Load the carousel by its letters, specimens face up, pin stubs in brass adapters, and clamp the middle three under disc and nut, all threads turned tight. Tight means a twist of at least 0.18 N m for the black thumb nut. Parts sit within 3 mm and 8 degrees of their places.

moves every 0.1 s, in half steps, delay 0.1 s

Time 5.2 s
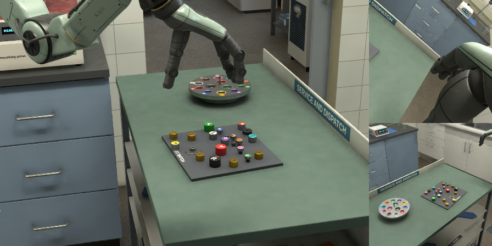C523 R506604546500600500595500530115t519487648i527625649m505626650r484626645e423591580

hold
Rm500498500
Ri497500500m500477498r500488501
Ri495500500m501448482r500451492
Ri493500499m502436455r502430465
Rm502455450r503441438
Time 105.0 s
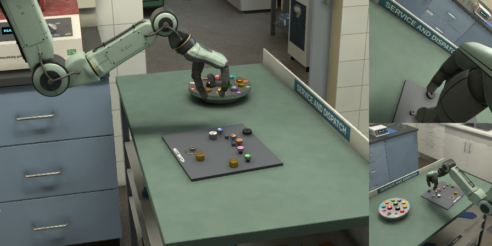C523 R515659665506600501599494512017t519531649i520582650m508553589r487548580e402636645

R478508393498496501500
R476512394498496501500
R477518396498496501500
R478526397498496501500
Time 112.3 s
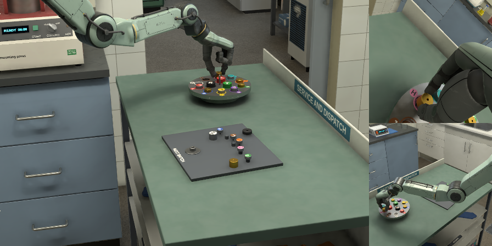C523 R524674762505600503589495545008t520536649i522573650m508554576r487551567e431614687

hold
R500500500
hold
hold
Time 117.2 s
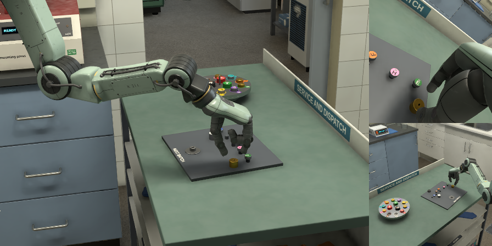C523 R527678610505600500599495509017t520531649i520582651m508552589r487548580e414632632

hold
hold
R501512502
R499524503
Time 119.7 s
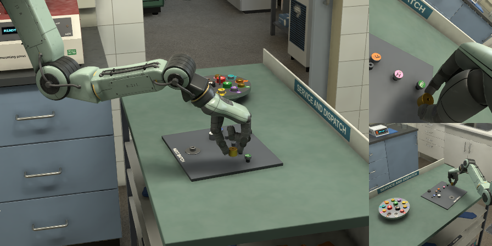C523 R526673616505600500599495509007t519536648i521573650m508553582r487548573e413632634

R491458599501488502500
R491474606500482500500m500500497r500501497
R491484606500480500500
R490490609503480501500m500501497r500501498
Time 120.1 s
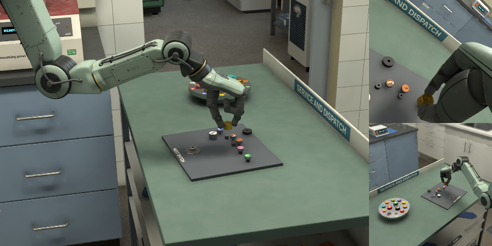C523 R524666639505600500598495520008t519536649i521573650m508553578r487549569e411633639

R490492609503482501500
R489496610503482501500r500502499
R489500610501480502500
R490500609500480500500
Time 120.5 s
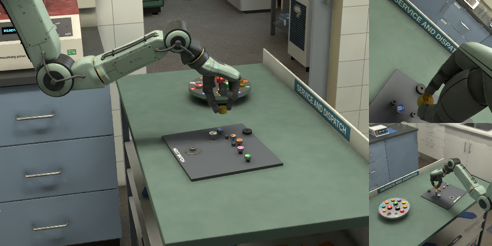C523 R522665661505600501595495532008t519536649i521573650m508554576r487551568e410634643

R492500608502482499500
R490500609503482501500
R490498609503480501500
R490498609502480499500
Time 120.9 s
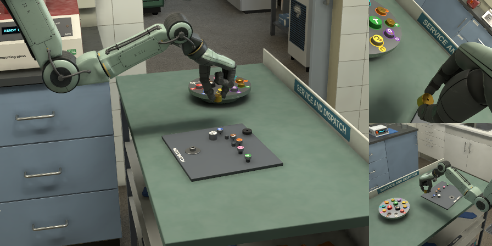C523 R519665688504600502588495547008t519536649i521573650m508554576r487552568e412633650

R490500609502482499500
R490500609503482501500
R490498609503482501500
R490500609502482499500
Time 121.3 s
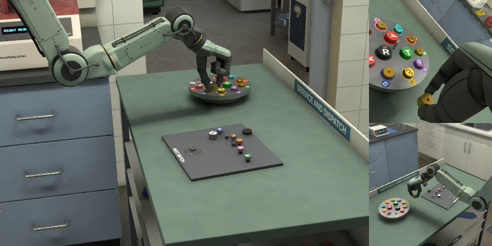C523 R517665713504600503581495559008t519536649i521573650m508554576r487552568e416631658

R490500609502482499500
R490502609503480501500
R489504608503480501500
R491506606502482499500
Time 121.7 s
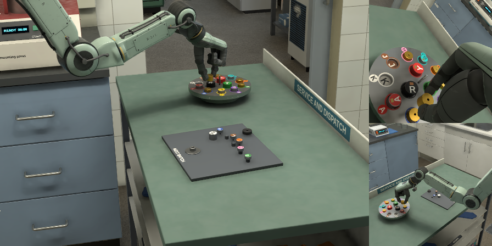C523 R514666737503600504571495570008t519536649i521573650m508554576r487552568e422626667

R491508606502482499500t503514496
R493514591502486499500
R496524563
R498522533
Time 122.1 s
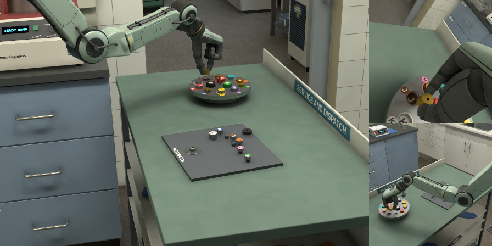C523 R513670757503600504564495577008t520536649i521573650m508554576r487552568e427621677

R499510510
hold
hold
hold
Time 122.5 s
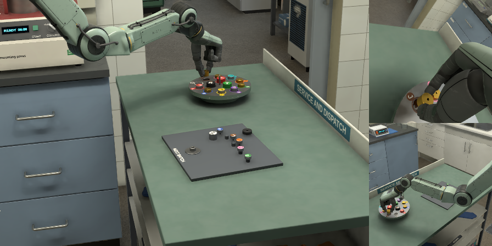C523 R512671758503600504564494577008t520536649i521573650m508554576r487552568e427621678

R503504501
R504510499
R502512499
R499512498
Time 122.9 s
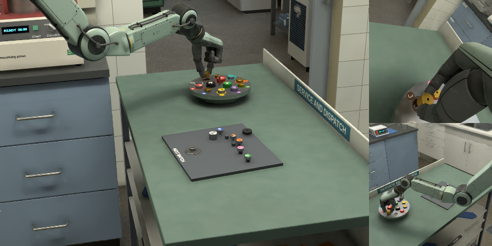C523 R513673758503600504564494577008t520536649i521573650m508554576r487552568e427620678

R500510500
R500508500
R500504500
hold
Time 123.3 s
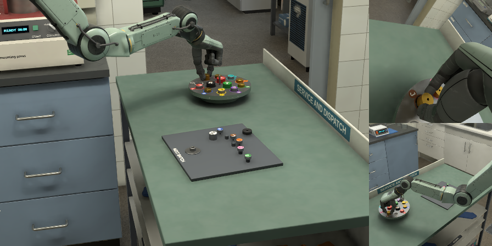C523 R513675758503600504564494577008t520536649i521573650m508554576r487552568e427620678

hold
Rt502510497i501490497
Rt500503499i500497499
Rt500499500i500501500
hold
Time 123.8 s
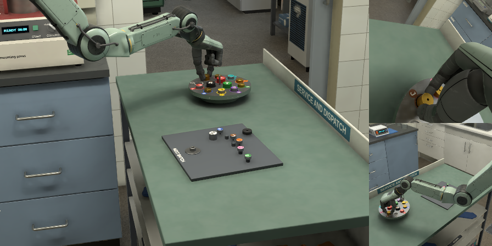C523 R513675758504600504564494577009t520535649i521574650m508554576r487552568e427621678

Ri500501500
Rt500499500
Rt500497500i500503500
Rt500494500i499506500m500499503r500499503
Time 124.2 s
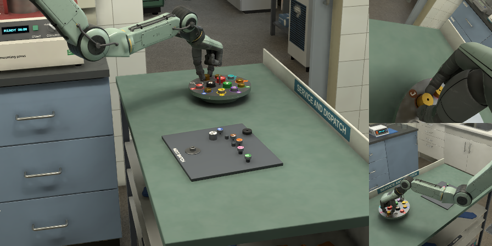C523 R513675758504600504564494577012t520534649i521576650m508554576r487552568e427621678

Rt500496500m500500505r500497507
Rt500499500m500497507r500497508
R500498500m500499508r500499507
R499482496m500500505r500500505
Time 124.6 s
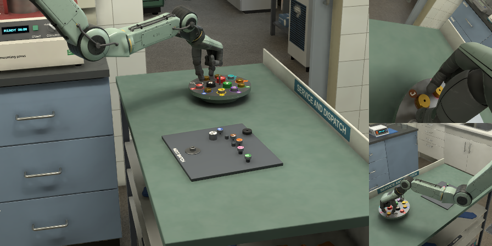C523 R513674758504600504564494577018t520530649i520582651m508551582r487548575e427620678

R500466486500502500500m500502504
R501464458500514500500m500500503
R501472428498526501500m499500503r500500501
R500482412499532503500m499500503
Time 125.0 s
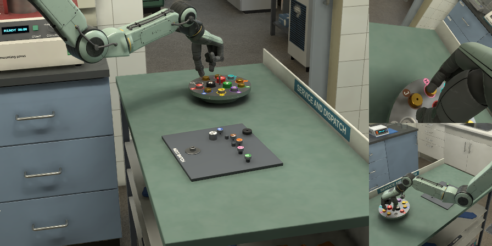C523 R513668752504600504569494572017t520530649i520582651m508552588r487549579e423624673

R501488406501534502500
R501494406498534501500
R502496405497534499500
R502498405498534501500
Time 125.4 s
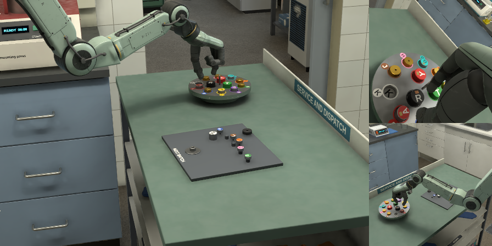C523 R513665732504600504585494552017t520530649i520582651m508552590r487549580e416630664

R500500405498536501500
R502500405498536501500
R502500405498534501500
R502502405497534499500
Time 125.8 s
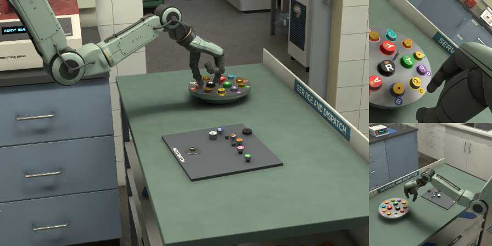C523 R514665711505600503596495527017t520530649i520582651m508552590r487549580e409633657

R501504403497534499500
R502502405498534501500
R501504406498534501500
R501508406498534501500
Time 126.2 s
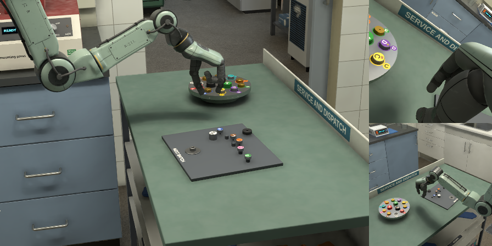C523 R514665689505600501600495502017t520530649i520582651m508552590r487549580e404635652

R502510405498534501500
R502512405497534499500
R502518408497534499500
R501528413498534501500
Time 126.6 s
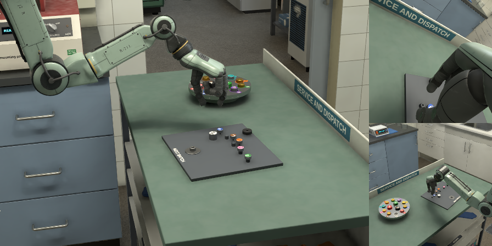C523 R515667671505600500598495479017t520530649i520582651m508552590r487549580e402635650

R500538423498532501500
R500542450497520499500
R501538476
R500524493
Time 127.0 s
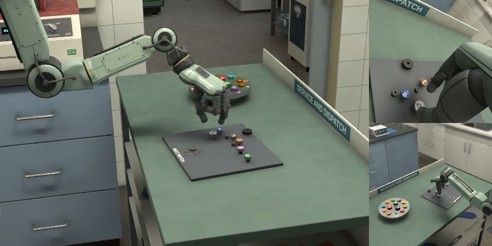C523 R515675655504600498591495459017t520530649i520582651m508552590r487549580e400636647

R500508500500500500500
hold
R500500500
R500502500
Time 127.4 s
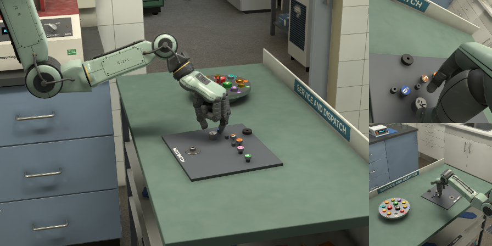C523 R515677654504600498591495459017t520530649i520582651m508552590r487549580e400636647

R500512500
R500520500
R500522500
R500518500
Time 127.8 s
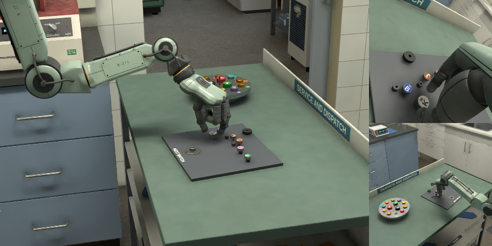C523 R515681654504600498591495459017t520530649i520582651m508552590r487549580e399636647

R500512500
R500508500
R500504500
hold
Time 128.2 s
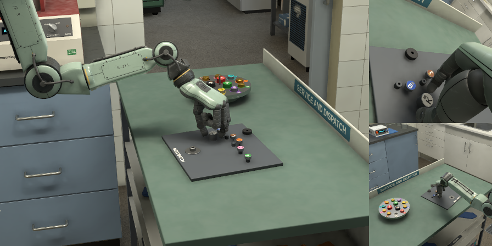C523 R515683654504600498591495459017t520530649i520582651m508552590r487549580e399636647

hold
Rt500504500i501495500
Rt500505500i501493500
Rt499505500i500493500
Rt499505500i500493500
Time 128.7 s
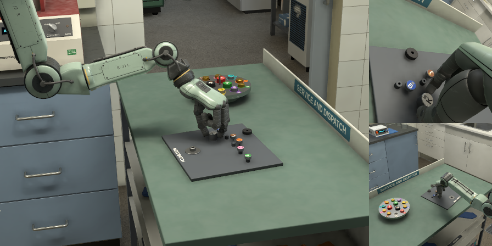C523 R515683654504600498591495459010t520535649i521576651m508552590r487549580e399636647

Rt500501500
Rt501504499i501494498m500500499r500500499
Rt501509497i502490496m500500496r500500497
Rt501514496i502488495r500500496
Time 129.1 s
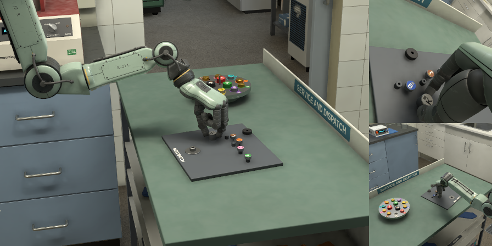C523 R515683654504600498591495459009t520535649i521573650m508552588r487549578e399636647

R500488500m500500496
R500464500i502488497m500500496r500500497
R499446520r500500497
R495440551m500500496r500500497
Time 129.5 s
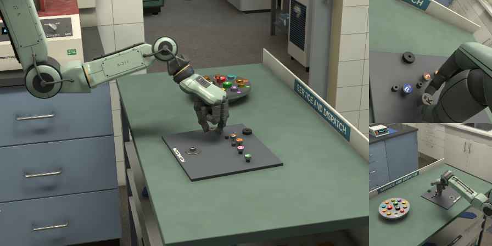C523 R515676656505600498591495458008t519536648i522573650m508553583r487549574e400636647

R492448579500494500500m500500496r500501497
R491462596500486500500r500501497
R491476604500482500500t502513497m500500497r500501497
R493486605501480502500m500500497r500501497
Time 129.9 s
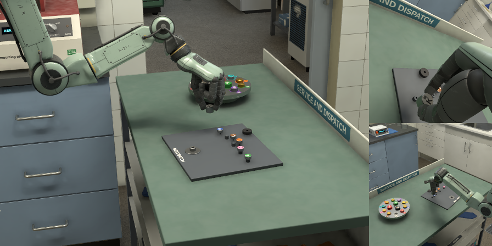C523 R513667676506600498594494466008t519536648i522573650m508553579r487550570e403635652

R490492605501478502500
R491494606500478500500m500501498r500501498
R491498606500478500500
R491498606503478501500
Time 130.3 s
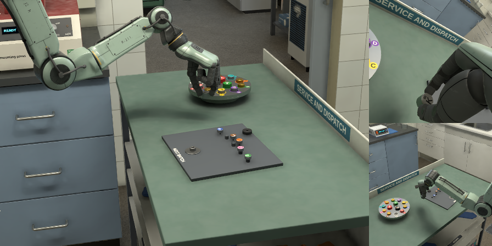C523 R511666699505600498598494482008t520536649i522573650m508554576r487551567e406634658

R490500605503478501500
R490500605502478499500
R490502605500478500500
R493502605501480502500
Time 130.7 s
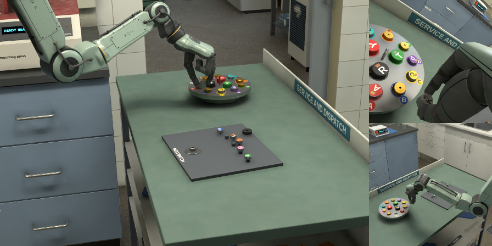C523 R508666723506600499600494499008t520536649i522573650m508554576r487551567e410631667

R493502605503480501500
R491504604502478499500
R491510585502484499500
R495520554503492501500
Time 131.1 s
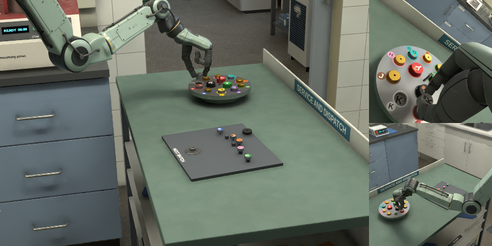C523 R506668745505600500599495513008t520536649i522573650m508554576r487551567e414627676

R498522525
R500512507502500499500
hold
hold
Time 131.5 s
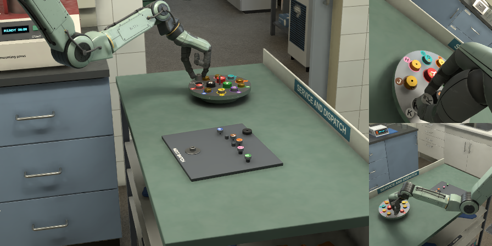C523 R506671749505600501599495514008t520536649i522573650m508554576r487551567e414626678

R500498500
hold
R500500500
R500506500
R500510500
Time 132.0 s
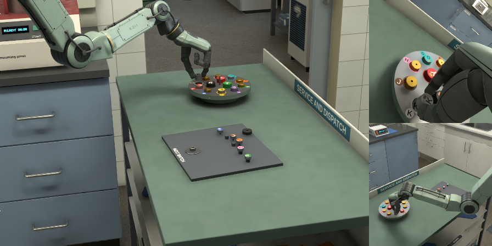C523 R506671749506600501599494514008t520536649i522573650m508554576r487551567e414626678

R500512500
R500512500
R500512500
R502510499
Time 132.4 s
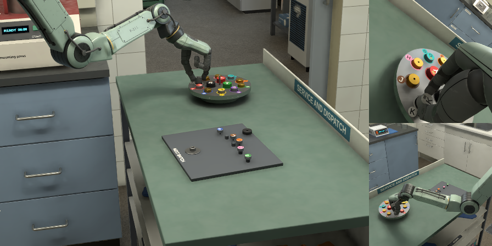C523 R506674749505600501599494514008t520536649i522573650m508554576r487551567e414626678

hold
R500502500
hold
hold
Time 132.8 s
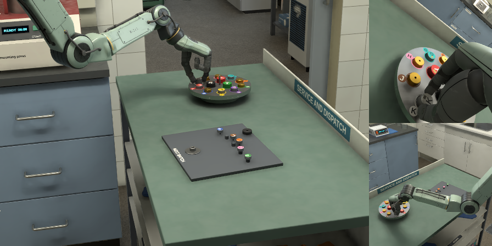C523 R506675749506600501599494514008t520536649i522573650m508554576r487551567e414626678

Rt502510497i501491497
Rt500503499i500497499
Rt500499500i500501500
hold
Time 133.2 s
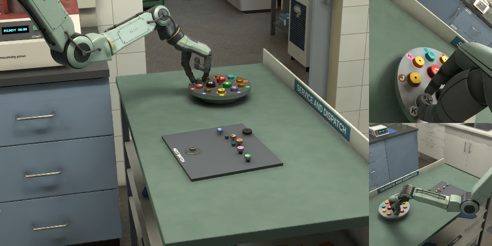C523 R506675749506600501599494514010t520535649i521574651m508554576r487551567e414626678

Rt500499500i500501500
hold
Rt500497500i500503500
Rt500495500i499507500m500499503r500499504
